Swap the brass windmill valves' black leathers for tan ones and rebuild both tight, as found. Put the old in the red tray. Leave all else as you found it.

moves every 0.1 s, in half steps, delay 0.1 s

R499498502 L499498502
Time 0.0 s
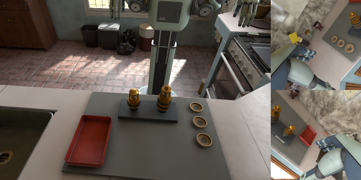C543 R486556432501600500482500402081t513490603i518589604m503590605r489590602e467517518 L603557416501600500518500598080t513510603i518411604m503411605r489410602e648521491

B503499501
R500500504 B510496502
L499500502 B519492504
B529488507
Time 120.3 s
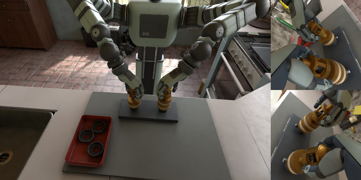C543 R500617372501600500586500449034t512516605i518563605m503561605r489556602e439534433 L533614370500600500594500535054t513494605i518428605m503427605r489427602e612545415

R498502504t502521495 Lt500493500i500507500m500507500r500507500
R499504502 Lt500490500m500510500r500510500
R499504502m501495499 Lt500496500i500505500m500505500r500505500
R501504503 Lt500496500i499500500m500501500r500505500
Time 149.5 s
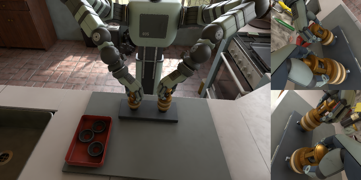C543 R500621373500600501579500439034t511517604i518564605m504563605r489558602e438537431 L533615370500600500597500523034t513483604i518435605m503436606r490441602e611543415

R502498505497612501500e568468487 L504498502500612500500t501484497i499509499
R504498506497612501500 L504500502500610500500
R503498503498612499500 L502500501500610500500m500509498
R504498502497592501500t502509499i500493500m500498500 L503500503500590500500t500491498i500505499m500505499
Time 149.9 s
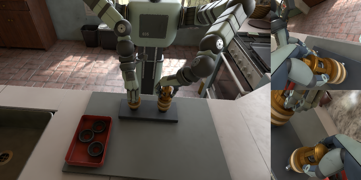C543 R499621373500600500511500401034t513517604i518565605m503562605r489558602e450530430 L533616369500600499584500446034t513482604i517434605m503436606r490441602e595543410

R504498500497552501500t500501500i500499500m500499500 L503500503501550498500t500499500i500501500m500501500
R504498500500498500500t499500500i500501500m500501500r500501500 L503500503501496498500t500501500i500499500m501500500r500499500
R504498502500442500500t500500499m500501500 L502500505500440500500t500501500m501499500
R503498503500406500500t501500500i500502500m500502500r500502500e386524518 L503498508500404500500t500501500i500499500r500498500e612510512
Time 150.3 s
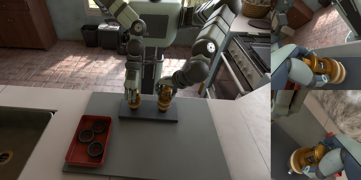C543 R500621373500600500489500401037t512515604i518566605m503563605r489559602e463528428 L533616369500600500569500428037t512484605i517433605m503434606r489441602e583543408

R500498504500392500500r500502500 L503496508500390500500i500499500m500499500r500498500
R499498502500390500500t500498500i500503500m500503500r500504500 L502496505500388500500t501503500i500496500m500497500r500496500
R500496500501386498500m500503500 L500496504500386500500i500497500m500498499
R502498501501384498500 L500496506500384500500i500498500
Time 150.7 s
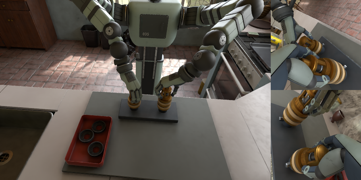C543 R500621373500600500560501420041t513514604i518568605m503566605r489562602e442534432 L533616370501600500600499498041t513485605i517430605m503432606r489438602e605545412

R499498502499384497500t500498500i500499500m500501500r500503500 L498496506499384502500t500503500i500501500m500500499r500496500
R499500502498384499500r500504500 L497498503499386502500i500502500m500501500e486482503
R500500500500386500500r500504500 L497500501500388500500i500503500r500496500
R500500500500388500500t500503500i500498500m500498500r500497500 L496500500500388500500t499497500i500501500m500502500r500503500
